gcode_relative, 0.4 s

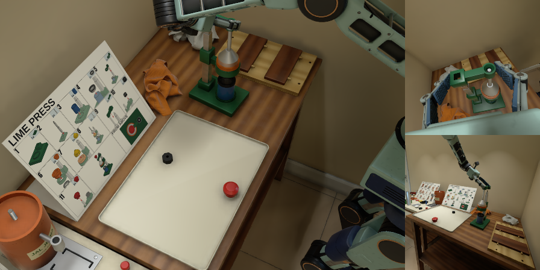R 659 0 320, 9 -81 -58, -99 -12 0, 107. Base. Camera 34 836 1100, 39 -48 -78, -77 -64 1

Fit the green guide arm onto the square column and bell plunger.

G91 G1 X0.3 Y0.4 Z-23.7 A0.0 B0.0 C0.0 S99.2
